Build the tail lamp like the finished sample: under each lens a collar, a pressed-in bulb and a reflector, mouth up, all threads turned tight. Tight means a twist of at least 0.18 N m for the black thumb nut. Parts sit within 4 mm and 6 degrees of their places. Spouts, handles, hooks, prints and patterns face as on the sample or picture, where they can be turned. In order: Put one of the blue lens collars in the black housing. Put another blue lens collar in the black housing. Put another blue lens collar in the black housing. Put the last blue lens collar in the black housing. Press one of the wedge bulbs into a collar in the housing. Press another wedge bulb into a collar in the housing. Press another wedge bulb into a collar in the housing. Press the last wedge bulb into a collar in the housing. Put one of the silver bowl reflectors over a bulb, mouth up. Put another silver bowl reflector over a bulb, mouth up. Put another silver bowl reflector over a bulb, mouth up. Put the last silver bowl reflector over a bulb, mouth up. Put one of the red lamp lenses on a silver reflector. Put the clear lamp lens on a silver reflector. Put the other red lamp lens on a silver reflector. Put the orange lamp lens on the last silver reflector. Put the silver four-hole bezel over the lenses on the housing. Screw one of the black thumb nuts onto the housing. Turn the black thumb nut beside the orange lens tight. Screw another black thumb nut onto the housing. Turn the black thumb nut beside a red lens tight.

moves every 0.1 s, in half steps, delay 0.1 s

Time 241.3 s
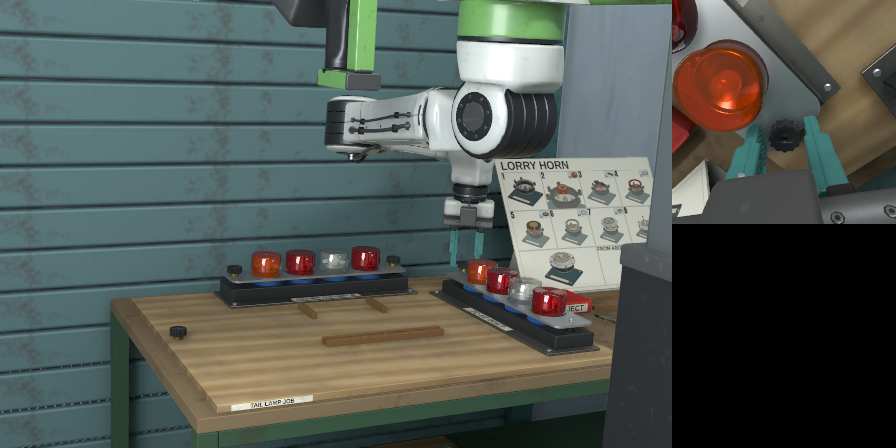C511 R568606704500600500401500517033e509534649

R499500498500494500500
R500498500500458500500
R500498500500420500500
R502498499500398500500e500502500
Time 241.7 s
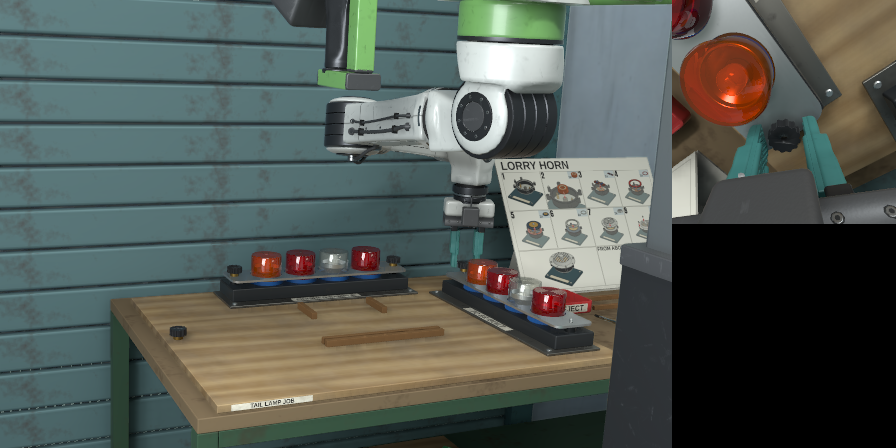C511 R568606704500600500401500487033e508535649

R500498500500390500500
R500498500500388500500
R500500500500386500500e503508500
R500500500500386500500
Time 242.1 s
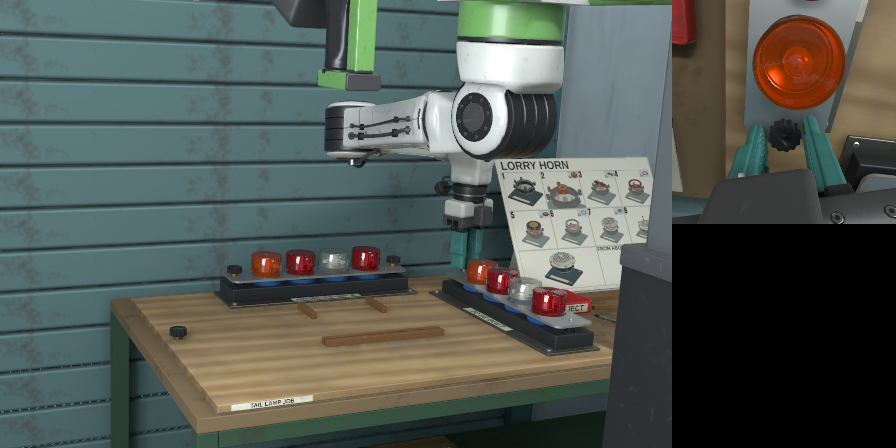C511 R568606704500600500442500418033e508536648

R502500499500388500500e499502498
R500500497500388500500
R500498500500386500500
R500498500500386500500e502510499
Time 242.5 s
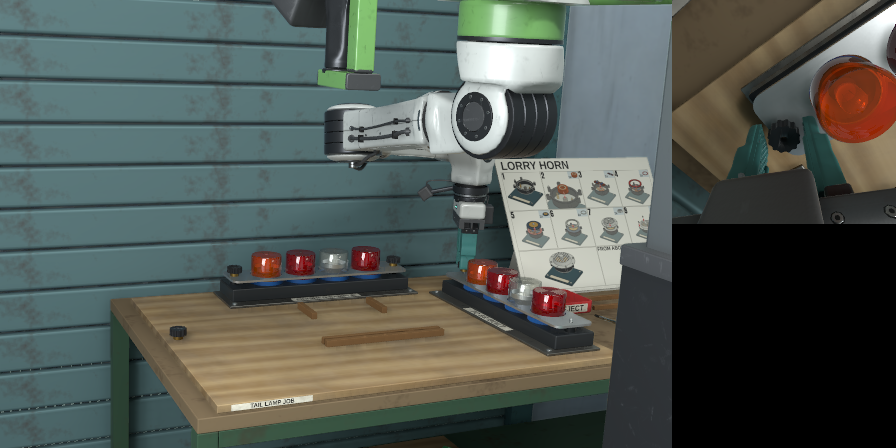C511 R568606704500600500522500402033e508538648

R500500500498388501500
R500500500500388500500e502510499
R500500500500388500500
R499498498500386500500e497506497
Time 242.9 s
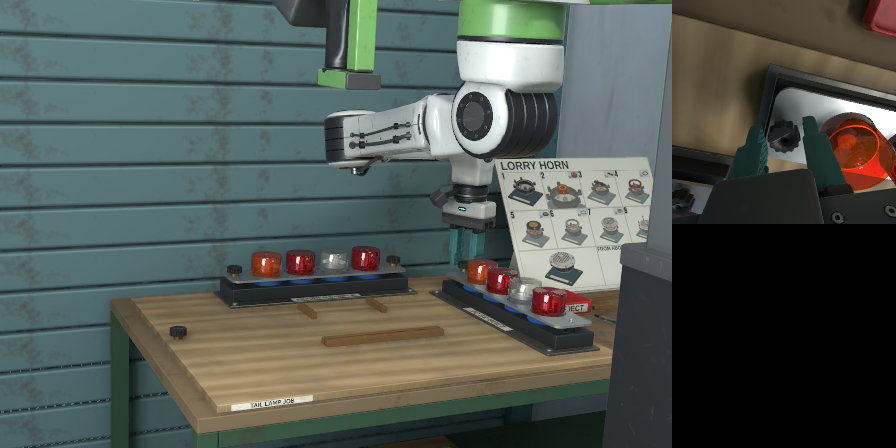C511 R568606704500600500587500450033e508540648

R502498499500386500500
R500500500500388500500
R500500500500388500500e504514499
R500500500500386500500
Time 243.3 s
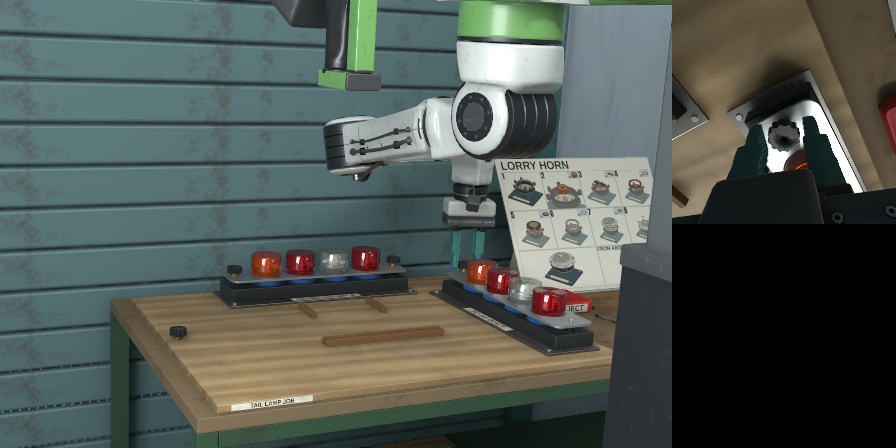C511 R568606704500600500595500531033e509543647

R500498500500388500500e500510497
R500500500500388500500
R500498500500386500500e503514497
R502500499500386500500
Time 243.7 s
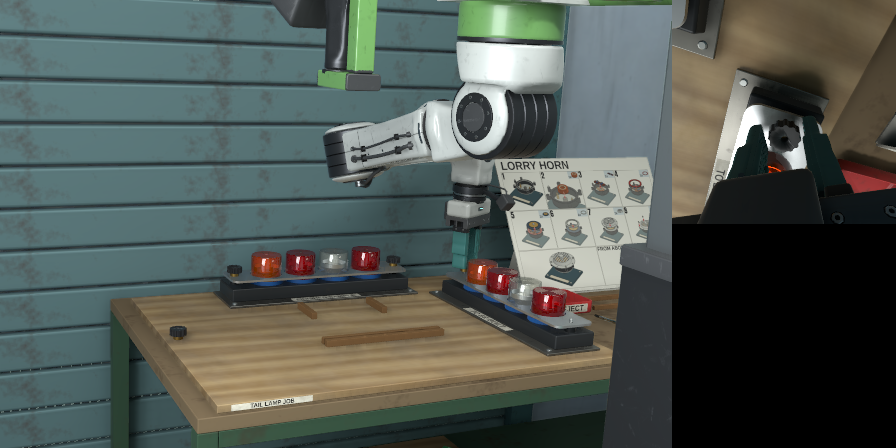C511 R568606704500600500541500591033e509545647

R500500500500388500500e502514496
R502500499500392500500
R500498500501404502500
R502500499500440500500
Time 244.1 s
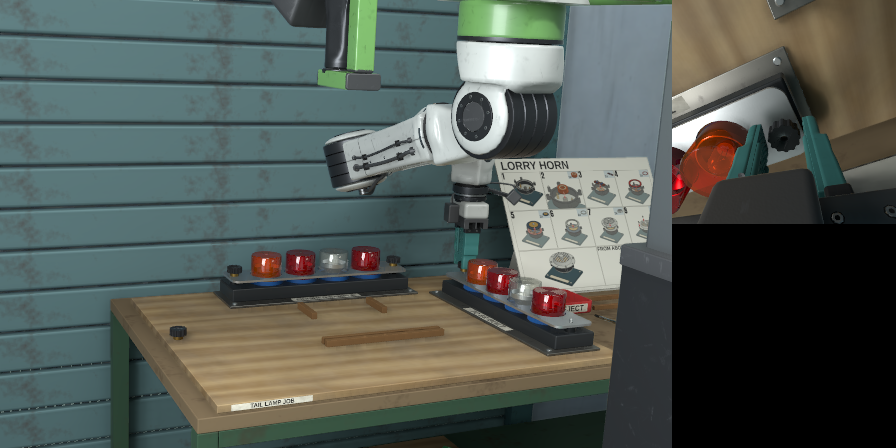C511 R568606704500600500465500594033e510549646

R500500500
R500498500500496500500
R500498500500500500481
hold
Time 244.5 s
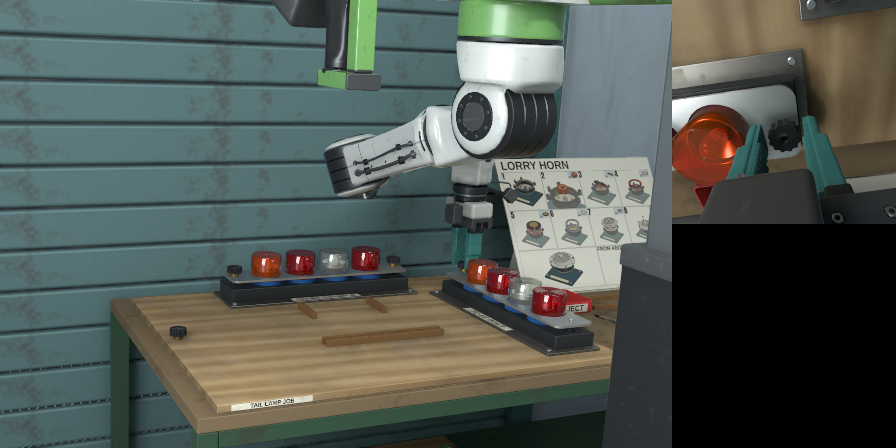C511 R568606704500600500455500590033e510550646

hold
hold
hold
hold
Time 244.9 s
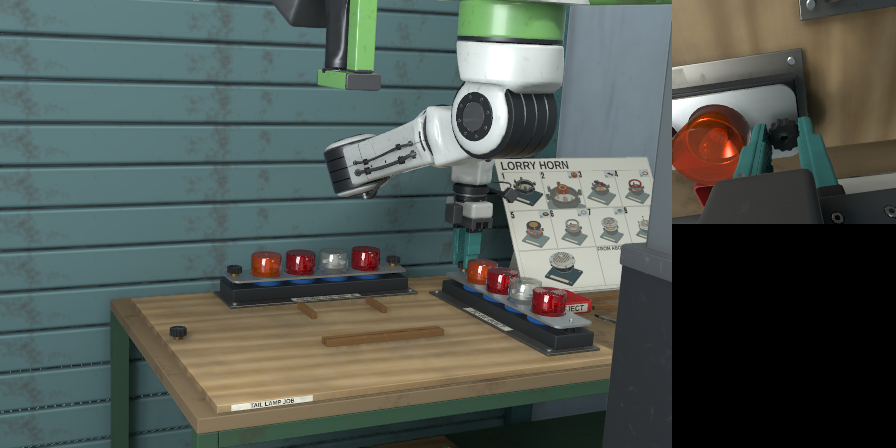C511 R568606704500600500456500590026e510550646

R500500500500506500500e494490500
R500500500500542500500
R500500500500580500500
R500500500500602500500e497486503
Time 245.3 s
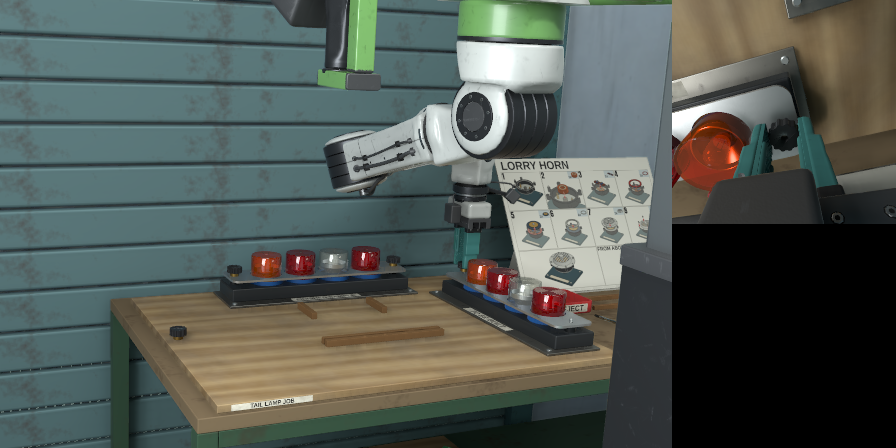C511 R568606704500600500484500599026e510548646

R500500500500610500500
R500500500500614500500e494480502
R500500500500614500500
R500500500500612500500
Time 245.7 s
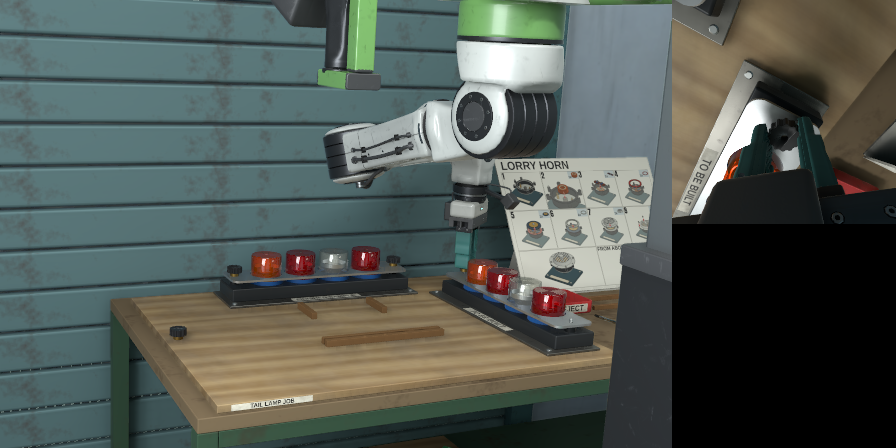C511 R568606704500600500562500579026e509544647

R500500500500612500500e497484503
R500500500500614500500
R500500500500614500500e497484503
R500500500500612500500
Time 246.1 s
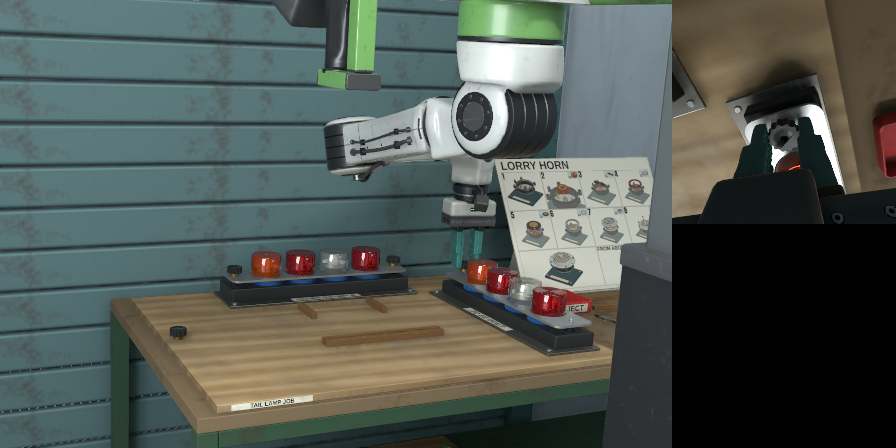C511 R568606704500600500600500507026e509541648

R500500500500612500500
R500500500500614500500e498488501
R500500500500614500500
R500500500500612500500e500486503
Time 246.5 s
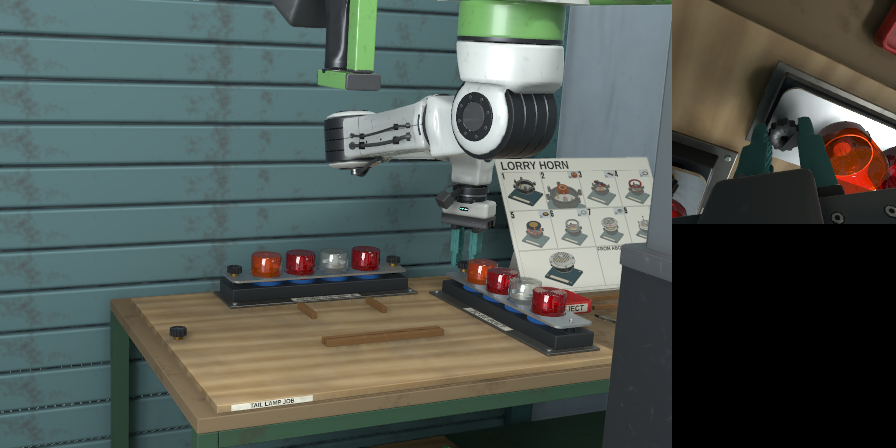C511 R568606704500600500572500431026e508539648

R500500500500612500500
R502500499500614500500
R502500499500614500500e500490503
R502500499500612500500
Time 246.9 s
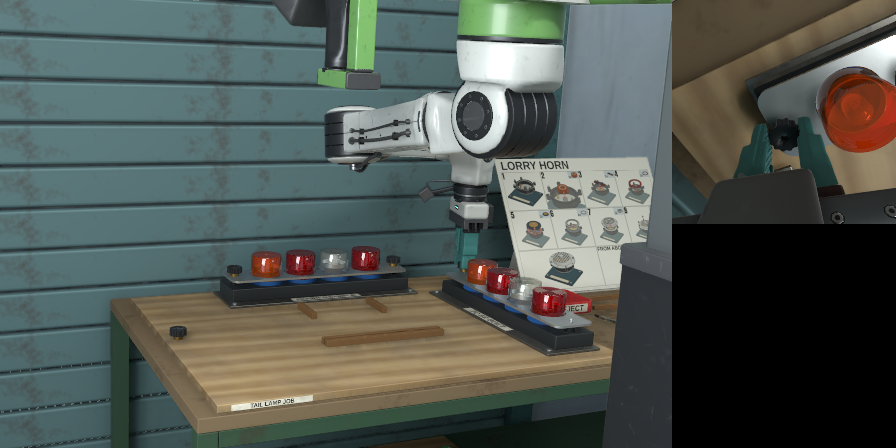C511 R568606704500600500498500400026e508537648

R502500499500612500500e498488501
R502500499500614500500
R502500499498614501500
R502500499498614501500e503492503
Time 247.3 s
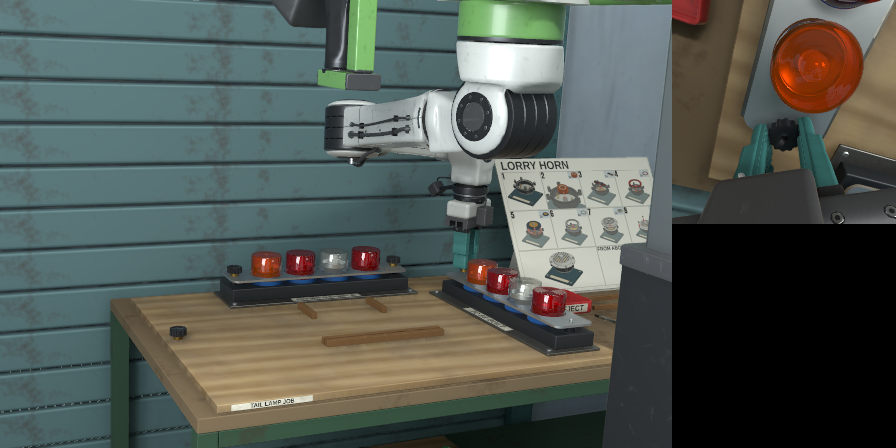C511 R568606704500600500424500434026e508535649

R502500499500612500500
R502500499500608500500
R502500499498598501510e501494502
R502500499498560501508
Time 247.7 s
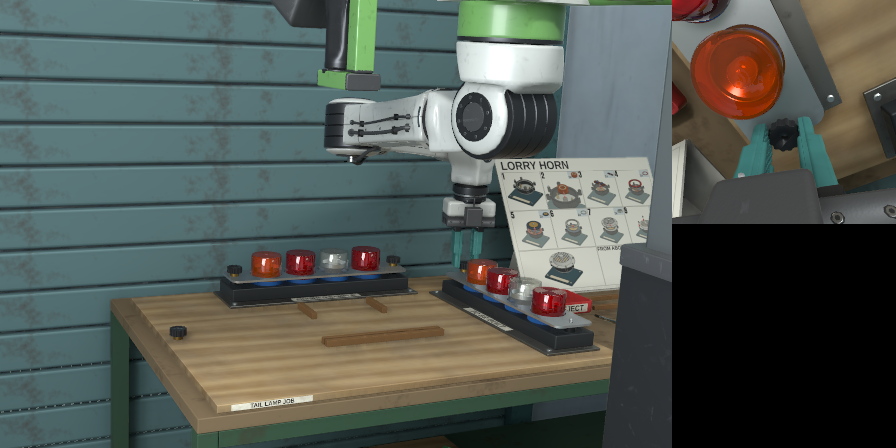C511 R568606704500600500400500507026e508534649

R502500499500522500500
hold
hold
hold
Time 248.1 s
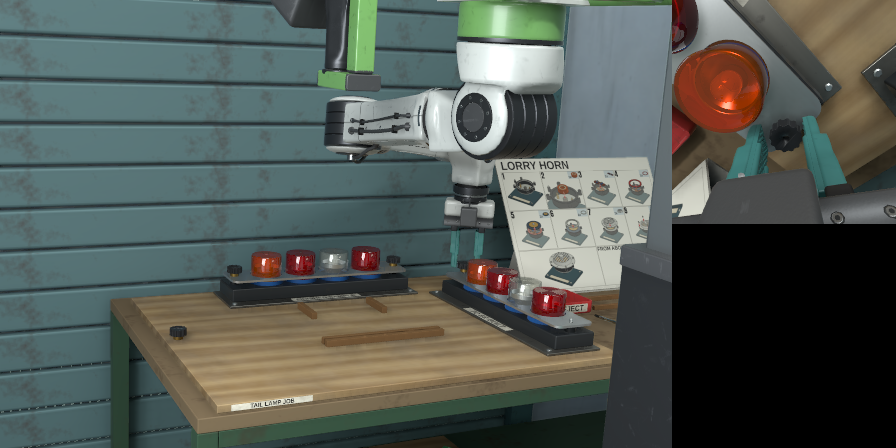C511 R568606704500600500401500517034e508534649

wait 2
R499500498500458500500
R499500498500416500500e499502498
R500498500500396500500
R501498502500390500500e499502498
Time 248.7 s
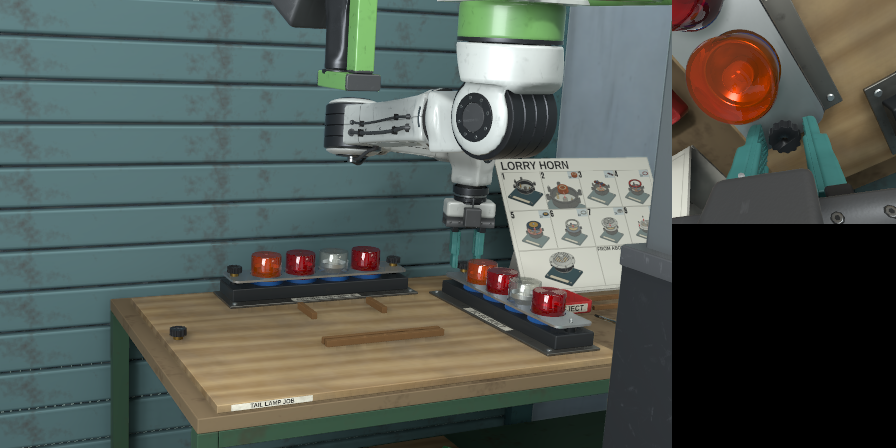C511 R568606704500600500403500477034e508534649

R500500500500388500500
R498498501500386500500
R500498500500386500500e502508499
R500500500500388500500
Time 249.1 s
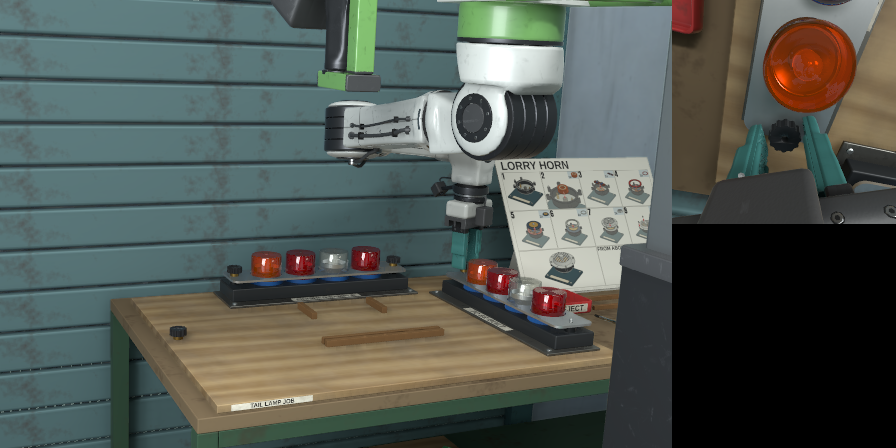C511 R568606704500600500451500413034e508536648

R502500499500388500500e499502498
R499500498500386500500
R500498500500386500500
R500500500500388500500e502510499
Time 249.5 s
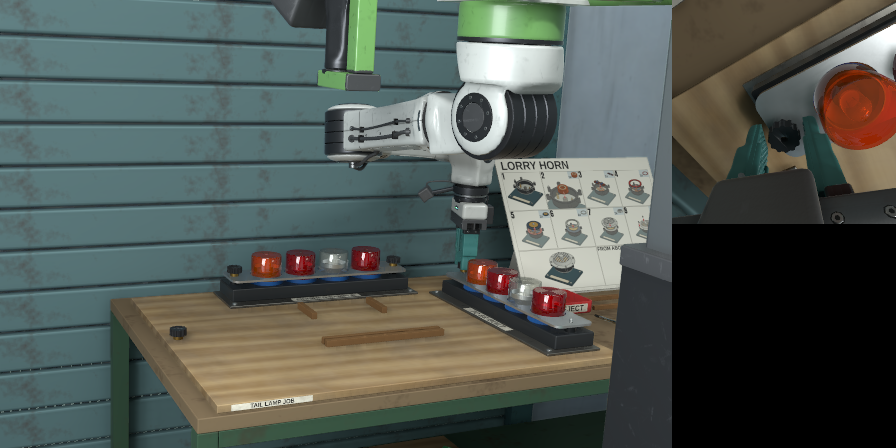C511 R568606704500600500532500405034e508538648

R500500500500388500500
R500500500500388500500e500508497
R500500500500386500500
R500498500500386500500e500510497
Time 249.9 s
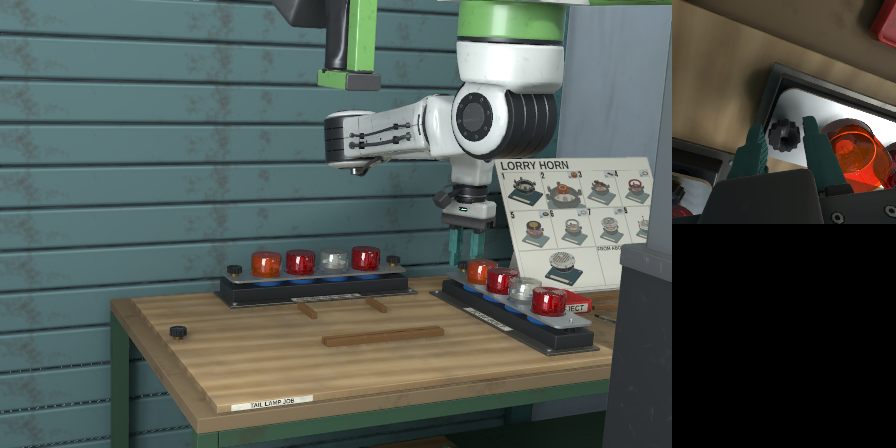C511 R568606704500600500595500469034e508540648

R502498499500388500500
R500500500500388500500e500510497
R500500500500388500500
R500498500500386500500
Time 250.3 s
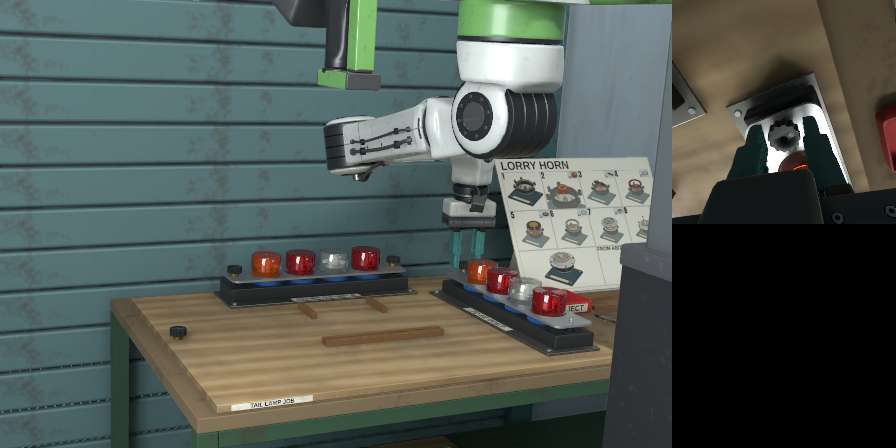C511 R568606704500600500591500541034e509543647

R502500499500386500500e502516496
R500500497500388500500
R500498500500388500500e499510496
R500500500500388500500
